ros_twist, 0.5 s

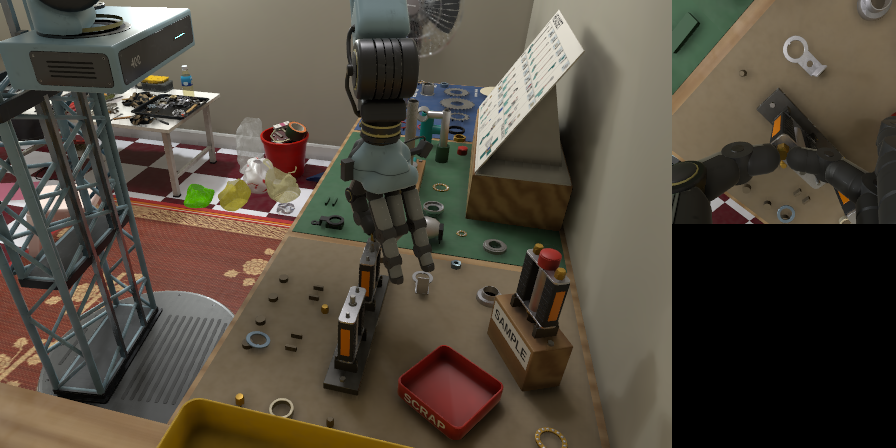R 617 -207 886, 0 0 -100, 59 -81 0, 5, tips 0 -16 158, 30 103 173, 0 13 160, -30 105 172. Base. Camera 634 -916 1359, -10 84 -54, 99 12 0

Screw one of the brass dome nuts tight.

twist: {linear: {x: 0.000, y: 0.000, z: 0.000}, angular: {x: 0.00, y: 0.00, z: 0.15}}
gripper: {position: 0.007}
thumb: {thumb_x: 0.000, thumb_y: -0.011, thumb_z: 0.005}
index: {index_x: 0.000, index_y: -0.011, index_z: 0.009}
middle: {middle_x: 0.000, middle_y: 0.016, middle_z: 0.007}
ring: {ring_x: 0.000, ring_y: 0.003, ring_z: -0.003}
cmd_vel: {linear: {x: 0.000, y: 0.000}, angular: {z: 0.000}}
